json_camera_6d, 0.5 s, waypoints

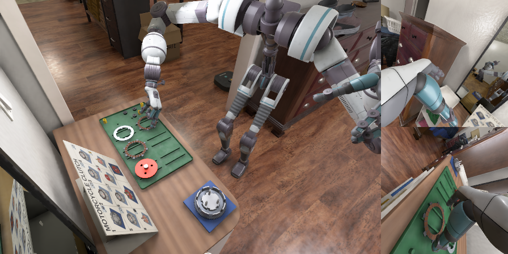R -242 -50 1191, -51 77 38, 54 63 -56, 78, tips 22 -9 153, 21 124 154, 9 55 93. L 363 -34 524, -84 48 24, -18 -66 73, 119, tips 21 13 152, 30 -130 154, 6 -130 154. Base. Camera 899, 5 -68 -73
{"right": {"position": [-0.242, -0.050, 1.191], "rotation": [0.671, 0.076, 0.737, 0.541, 0.629, -0.558], "gripper": 0.078, "thumb": [0.022, -0.009, 0.153], "index": [0.021, 0.124, 0.154], "middle": [0.009, 0.055, 0.093]}, "left": {"position": [0.363, -0.034, 0.524], "rotation": [-0.506, -0.572, -0.645, -0.175, -0.664, 0.727], "gripper": 0.119, "thumb": [0.021, 0.013, 0.152], "index": [0.030, -0.130, 0.154], "middle": [0.006, -0.130, 0.154]}, "base": [0.000, 0.000, 0.000]}

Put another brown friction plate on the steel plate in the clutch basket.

{"right": {"position": [-0.244, -0.029, 1.212], "rotation": [0.672, 0.076, 0.737, 0.541, 0.630, -0.558], "gripper": 0.078, "thumb": [0.021, -0.009, 0.153], "index": [0.021, 0.124, 0.154], "middle": [0.009, 0.055, 0.092]}, "left": {"position": [0.363, -0.034, 0.524], "rotation": [-0.506, -0.572, -0.645, -0.175, -0.664, 0.727], "gripper": 0.119, "thumb": [0.021, 0.013, 0.152], "index": [0.030, -0.130, 0.154], "middle": [0.006, -0.130, 0.154]}, "base": [0.000, 0.000, 0.000]}
